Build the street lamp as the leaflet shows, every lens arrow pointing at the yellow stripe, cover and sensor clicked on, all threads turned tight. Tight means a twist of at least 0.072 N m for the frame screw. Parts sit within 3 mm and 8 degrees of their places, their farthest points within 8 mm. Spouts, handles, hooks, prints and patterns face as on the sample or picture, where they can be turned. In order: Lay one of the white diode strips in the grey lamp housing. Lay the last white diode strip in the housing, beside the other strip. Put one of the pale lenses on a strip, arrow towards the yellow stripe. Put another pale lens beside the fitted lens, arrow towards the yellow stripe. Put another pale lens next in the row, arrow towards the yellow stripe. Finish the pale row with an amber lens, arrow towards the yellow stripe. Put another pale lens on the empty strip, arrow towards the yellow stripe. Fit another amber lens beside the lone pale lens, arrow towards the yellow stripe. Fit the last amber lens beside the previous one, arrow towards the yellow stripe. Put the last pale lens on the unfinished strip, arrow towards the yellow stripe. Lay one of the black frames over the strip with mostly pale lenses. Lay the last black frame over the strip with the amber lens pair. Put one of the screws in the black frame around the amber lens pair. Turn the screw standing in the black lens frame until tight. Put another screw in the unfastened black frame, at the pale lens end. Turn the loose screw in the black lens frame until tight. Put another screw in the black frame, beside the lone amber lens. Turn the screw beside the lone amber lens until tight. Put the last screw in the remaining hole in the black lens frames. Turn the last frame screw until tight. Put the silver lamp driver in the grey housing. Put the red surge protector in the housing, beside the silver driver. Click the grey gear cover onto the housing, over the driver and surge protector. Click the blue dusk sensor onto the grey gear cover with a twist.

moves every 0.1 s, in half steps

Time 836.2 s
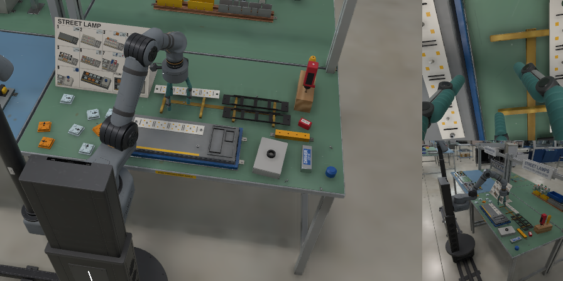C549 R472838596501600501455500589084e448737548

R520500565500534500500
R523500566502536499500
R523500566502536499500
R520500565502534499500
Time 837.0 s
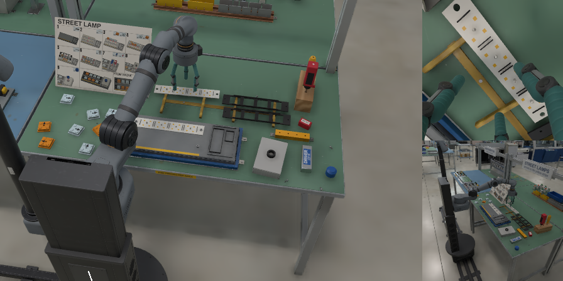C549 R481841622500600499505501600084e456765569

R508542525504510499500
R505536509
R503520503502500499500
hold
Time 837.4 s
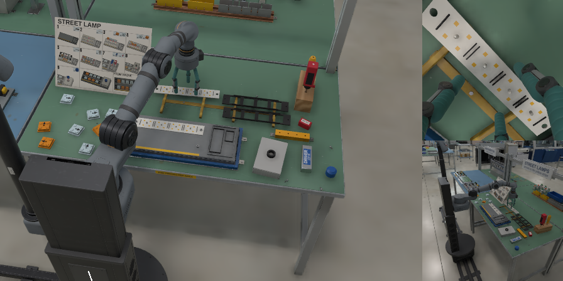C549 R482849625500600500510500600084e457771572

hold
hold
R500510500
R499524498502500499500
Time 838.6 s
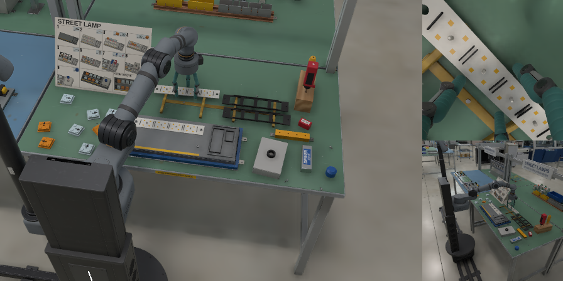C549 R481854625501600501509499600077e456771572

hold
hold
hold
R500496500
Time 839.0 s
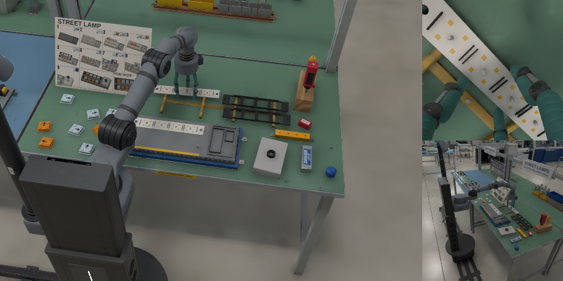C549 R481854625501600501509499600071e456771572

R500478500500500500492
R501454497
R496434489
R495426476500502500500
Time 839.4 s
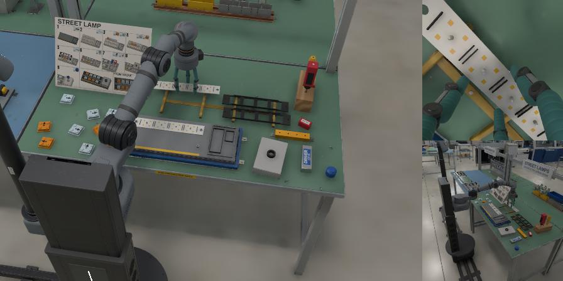C549 R481846625501600502509498600070e456766570

R488444454
R481468431e466412452
R477486413498502501500e459416443
R471494400
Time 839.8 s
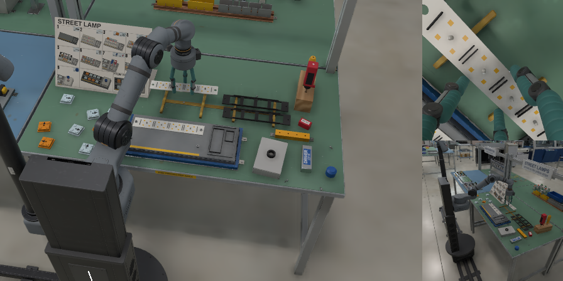C549 R478837611501600502510497599070e449748560

R471500394
R473500393496502501500
R472500396
R472500396496502501500
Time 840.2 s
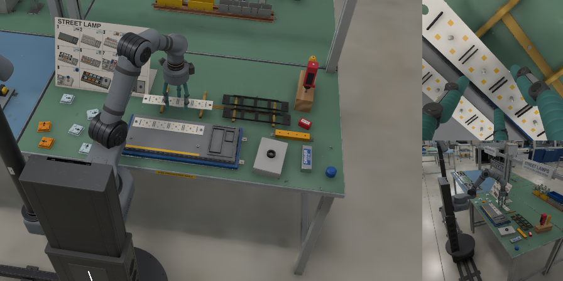C549 R472837589501600502511498599070e442734545

R472500396
R473502393496502501500
R474502395
R472500398497502503500
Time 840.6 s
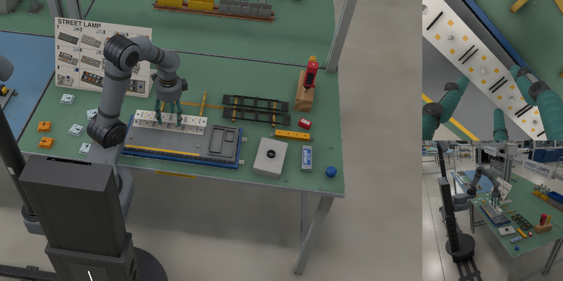C549 R467837566501600502513498599070e435726530

R474504403
R479514410496502501500
R484526434
R491536463
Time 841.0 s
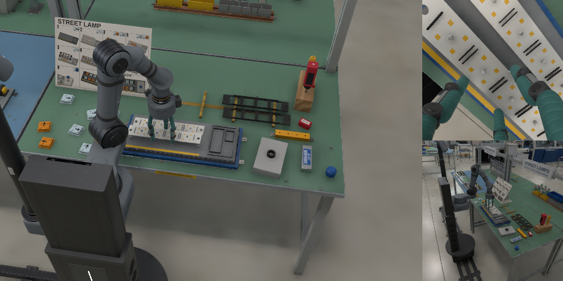C549 R462840547501600501514499599070e430723521

R497530484e512508517
hold
R498500501
hold
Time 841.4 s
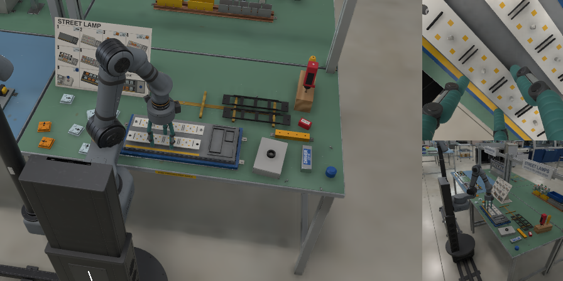C549 R461844545500600500514500599070e431724523

hold
R502502499502500499500
R504506499
R504506499501500497500
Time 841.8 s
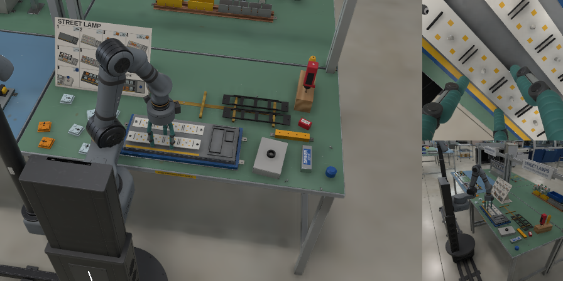C549 R462845545501600501514499599070e432724523

R502506499
R500504500502500499500e495504506
R500504500e495504506
R500506500e500504506
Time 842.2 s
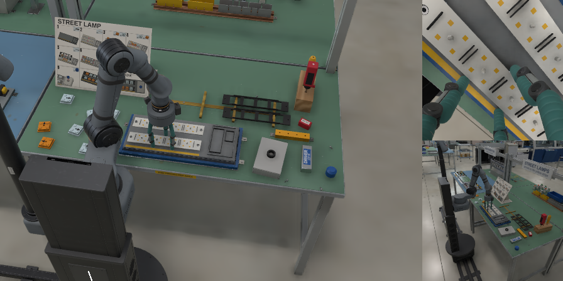C549 R462846545501600502514498599070e431725524

R500510500e504506507
R500508500
R500496500
hold
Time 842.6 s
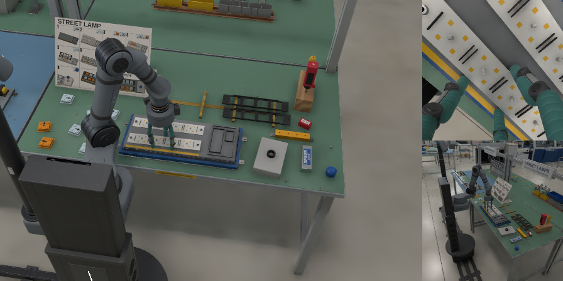C549 R462847545502600502514498599070e430725524

hold
R500500500
hold
hold
R500498500
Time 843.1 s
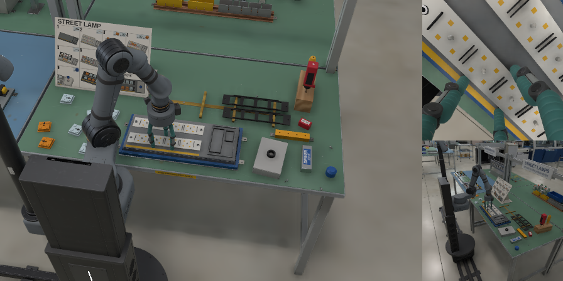C549 R462846545502600502514498599070e431725524

R497496499501500502500
hold
R500500500501502502500
R500502500
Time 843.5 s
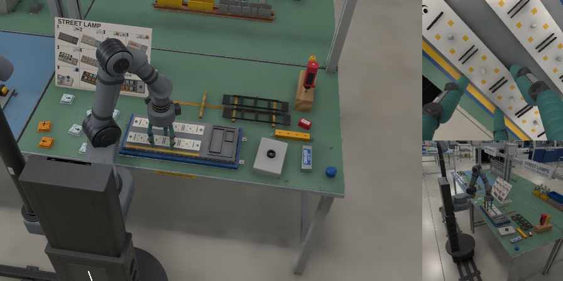C549 R462846545500600502515498599070e431725524

R500504500
R500506500e495506506
R500506500e496508508
R500506500e497504505
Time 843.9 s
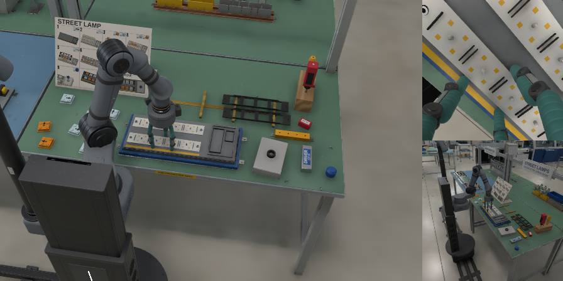C549 R462847545500600502515498599070e431726525

hold
R500500500
hold
hold
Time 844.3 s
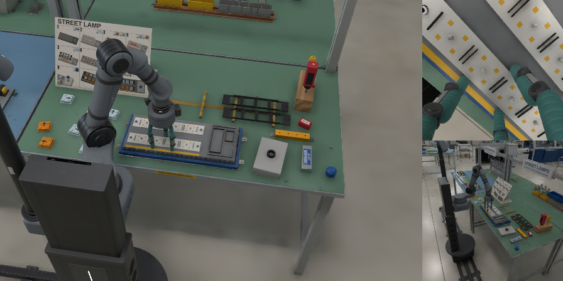C549 R462847545500600502515498599070e431726525

hold
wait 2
R500500500500500500513
hold
hold
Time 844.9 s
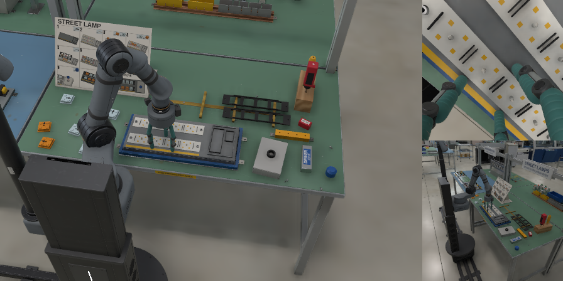C549 R462847545501600502515498599080e431726525

hold
hold
R500486500
R500464500500498500480
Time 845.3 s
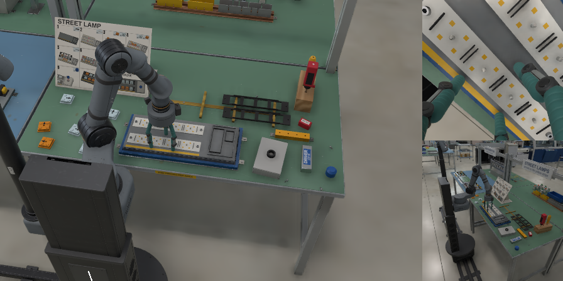C549 R462845545500600502515498599083e430726525

R482450503498494501500
R455448510496488501500
R426462517492482502500
R405484523491476505500
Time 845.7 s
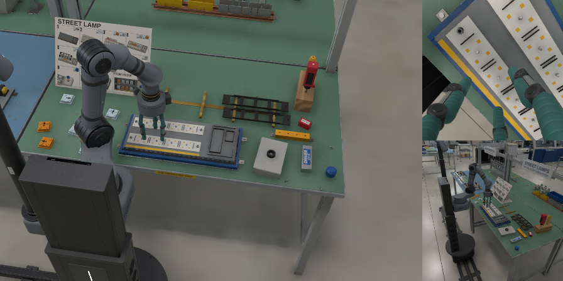C549 R450836548500600498504502600064e418723520

R394498524491474505500
R394502524491472505500
R394500524492472507500
R394500524492474509500
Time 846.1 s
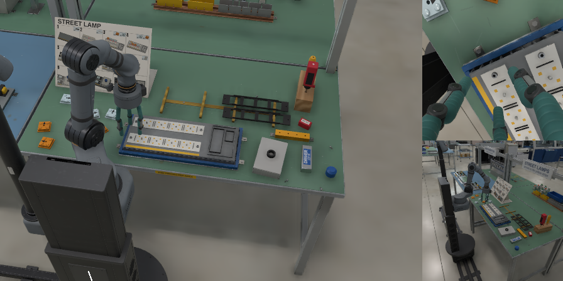C549 R427836553497600491483508598064e407723521

R394500524492474509500
R394500524492474509500
R395500526494474508500
R395500526495474510500
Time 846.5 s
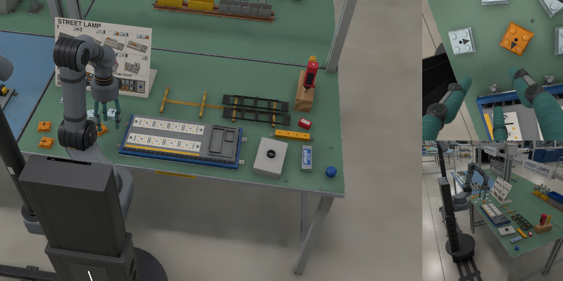C549 R404836559495599484464513592064e399724526

R393500527493474511500
R393500527493474511500
R395504526493474511500
R399510525495474512500
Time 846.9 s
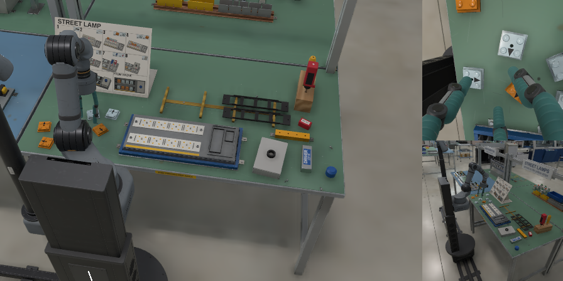C549 R380836564493597477445515582064e390728533

R417524522497480511500
R445540517499486509500
R470550511
R489552505501498504500
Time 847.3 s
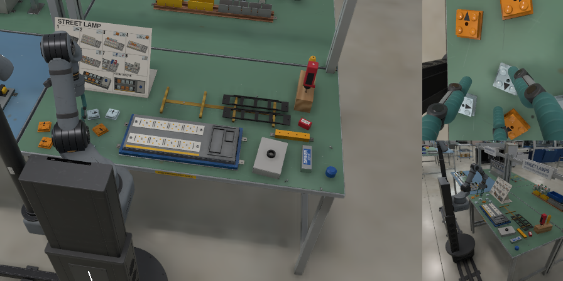C549 R369845567491596474437514576064e383733542

R501538502501500502500
R503516501
hold
hold
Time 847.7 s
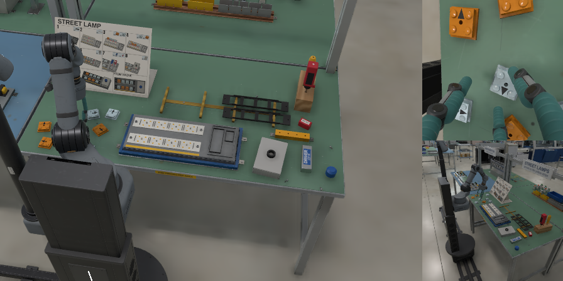C549 R369849567490596474437514576064e383735545

R497510503503500501500
R493522504
R494526502
R498524501
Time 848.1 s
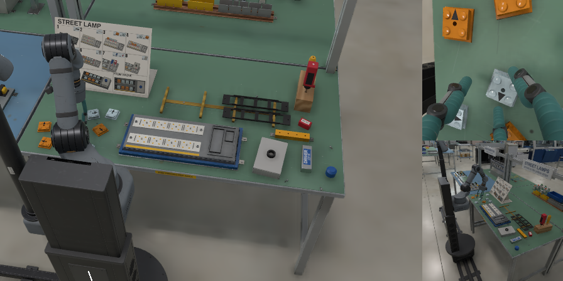C549 R368853567490596475437513576064e382737547

R500514500
hold
hold
R500500500502500499483
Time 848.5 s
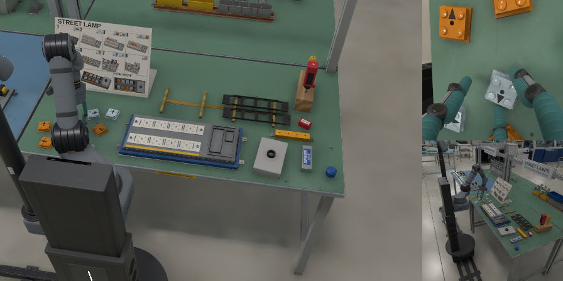C549 R368854567490596475437513577064e382738548

hold
hold
hold
hold
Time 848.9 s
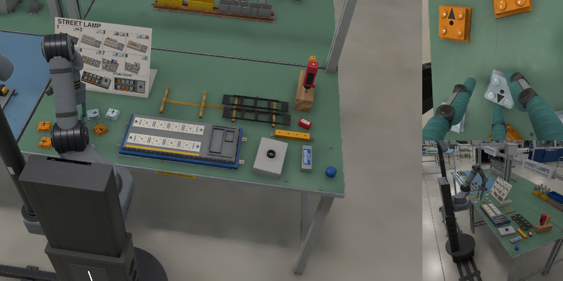C549 R368854567490597476437513577051e382737548

hold
R500496500500500500493
R500478500500500500504
R502454499
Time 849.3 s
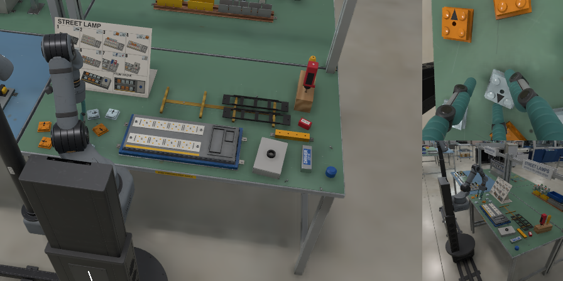C549 R368853568490597476437512577050e382736547

R506432498500502500500
R515422500500506500500
R540434500500514500500
R569450500499522498500
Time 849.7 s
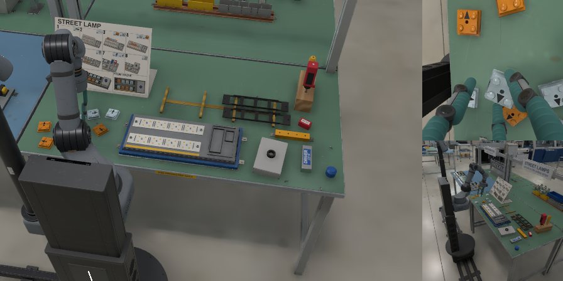C549 R373838567489597478441511580050e387730537

R592474499499530498500
R602492498501534497500
R606500498501536497500
R607502500501536496500
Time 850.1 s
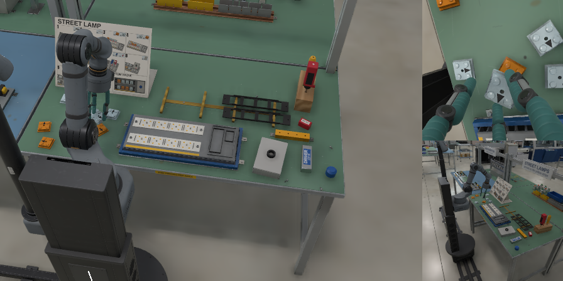C549 R397834567484597483466511593050e399727533

R607502500501534496500
R607500500501534497500
R606500498502536499500
R604500499502536499500
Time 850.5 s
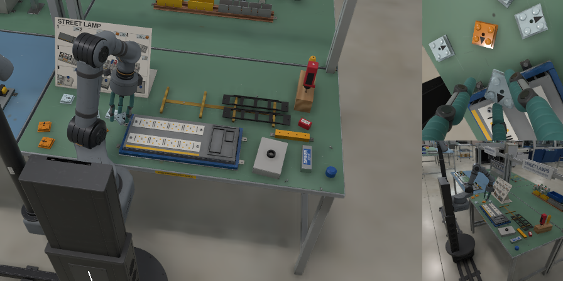C549 R420834567481597489492510599050e412726533

R605500501499534498500
R605500501499534498500
R607500500500536500500
R607500500501536502500
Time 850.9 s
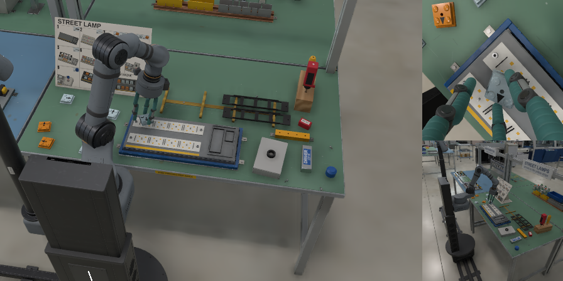C549 R444834567478597494519510598050e427728535

R607500500501534502500e569518506
R607500500501534502500
R604500499499536503500
R605502501499536503500
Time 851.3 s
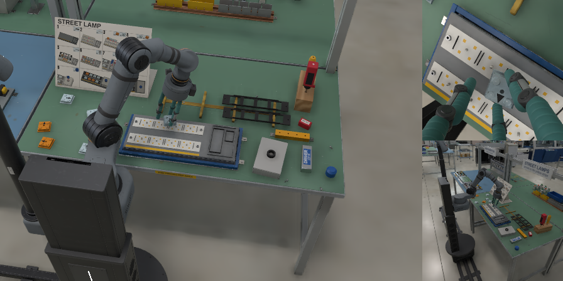C549 R467834567474597499544512589050e443732536

R601506500499532503500
R590512499501528502500
R561522500501520502500
R534530500500512500500
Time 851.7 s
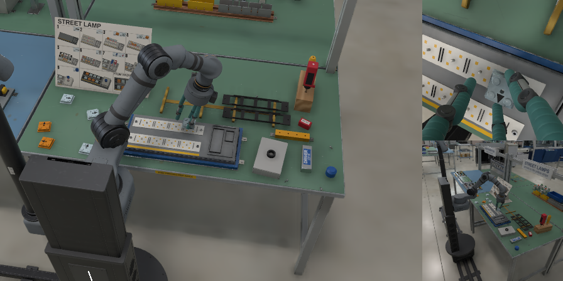C549 R484838567472596504559514580050e459738536

R511522503
R501508502
hold
hold
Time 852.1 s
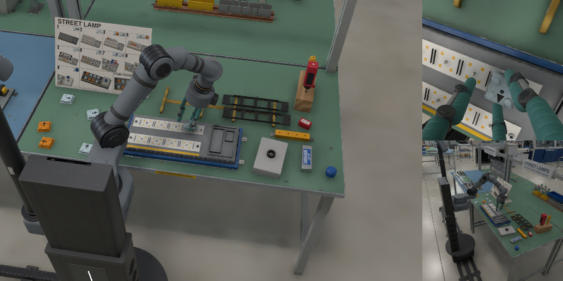C549 R485840567473596504560514579050e461740537

R500500500
R500502500502500499500
R501506497501500497500
R501506497501498497500
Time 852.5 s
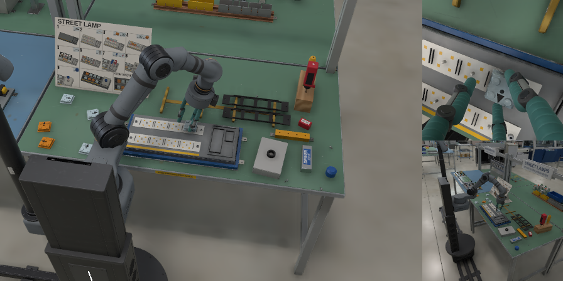C549 R485841567474596505560512579050e461740536

R500504500
R500504500
R500504500
R500506500
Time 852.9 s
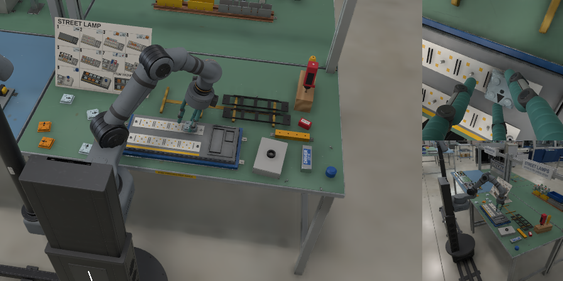C549 R485842567474596505559512580050e461740537

R500508500
R500510500
R500508500
R500504500
